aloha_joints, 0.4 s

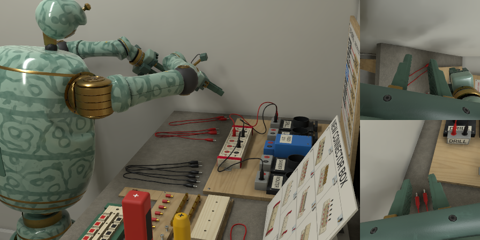R joints 100 10 -91 69 72 -115 -47, 718 -138 125, 65 -50 -57, -60 -80 1, 28. L joints 102 38 -84 110 69 -73 -46, 631 84 170, 73 -31 -61, 24 -71 66, 28. Torso joints 240. Base. Camera -533 -1261 625, 64 69 -34, 73 -69 -3
[1.775, 0.665, -1.469, 1.913, 1.209, -1.279, -0.807, 0.25, 1.746, 0.171, -1.591, 1.200, 1.254, -2.010, -0.821, 0.26, 0.240, 0.000, 0.000, 0.000]

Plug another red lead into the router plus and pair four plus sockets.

[1.742, 0.743, -1.536, 1.951, 1.132, -1.066, -1.403, 0.25, 1.674, 0.156, -1.628, 1.170, 1.173, -1.937, -0.804, 0.26, 0.240, 0.000, 0.000, 0.001]
